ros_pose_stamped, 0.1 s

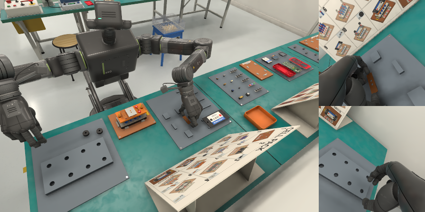R 524 -381 146, 0 0 -100, 100 0 0, 38, tips 15 20 125, 24 74 125, 6 73 125, -10 40 66, -21 39 59. L 631 161 0, 0 0 -100, -100 0 0, 30, tips 16 -16 107, 16 -78 107, 6 -44 74, -10 -40 66, -21 -39 59. Base. Camera 960 -217 639, -55 37 -75, 50 86 5
right_pose: {position: {x: 0.5239, y: -0.3815, z: 0.1465}, orientation: {x: 0.706, y: 0.708, z: 0.002, w: 0.001}}
right_gripper: {position: 0.0382}
right_thumb: {thumb_x: 0.0148, thumb_y: 0.0203, thumb_z: 0.1245}
right_index: {index_x: 0.0236, index_y: 0.0736, index_z: 0.1253}
right_middle: {middle_x: 0.0063, middle_y: 0.0734, middle_z: 0.1250}
right_ring: {ring_x: -0.0099, ring_y: 0.0399, ring_z: 0.0664}
right_little: {little_x: -0.0215, little_y: 0.0391, little_z: 0.0594}
left_pose: {position: {x: 0.6308, y: 0.1609, z: -0.0003}, orientation: {x: -0.707, y: 0.707, z: 0.002, w: 0.001}}
left_gripper: {position: 0.0301}
left_thumb: {thumb_x: 0.0157, thumb_y: -0.0157, thumb_z: 0.1070}
left_index: {index_x: 0.0162, index_y: -0.0780, index_z: 0.1075}
left_middle: {middle_x: 0.0064, middle_y: -0.0436, middle_z: 0.0741}
left_ring: {ring_x: -0.0095, ring_y: -0.0401, ring_z: 0.0660}
left_little: {little_x: -0.0211, little_y: -0.0394, little_z: 0.0593}
base: {forward: 0.0000, left: 0.0000, turn_left: 0.000}

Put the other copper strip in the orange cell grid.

right_pose: {position: {x: 0.5239, y: -0.3814, z: 0.1464}, orientation: {x: 0.706, y: 0.708, z: 0.002, w: 0.001}}
right_gripper: {position: 0.0379}
right_thumb: {thumb_x: 0.0150, thumb_y: 0.0205, thumb_z: 0.1240}
right_index: {index_x: 0.0236, index_y: 0.0737, index_z: 0.1247}
right_middle: {middle_x: 0.0062, middle_y: 0.0736, middle_z: 0.1251}
right_ring: {ring_x: -0.0099, ring_y: 0.0399, ring_z: 0.0665}
right_little: {little_x: -0.0213, little_y: 0.0391, little_z: 0.0592}
left_pose: {position: {x: 0.6308, y: 0.1609, z: -0.0001}, orientation: {x: -0.707, y: 0.707, z: 0.002, w: 0.001}}
left_gripper: {position: 0.0240}
left_thumb: {thumb_x: 0.0167, thumb_y: -0.0207, thumb_z: 0.1060}
left_index: {index_x: 0.0162, index_y: -0.0730, index_z: 0.1075}
left_middle: {middle_x: 0.0064, middle_y: -0.0437, middle_z: 0.0735}
left_ring: {ring_x: -0.0096, ring_y: -0.0402, ring_z: 0.0661}
left_little: {little_x: -0.0214, little_y: -0.0398, little_z: 0.0588}
base: {forward: 0.0001, left: -0.0001, turn_left: 0.000}
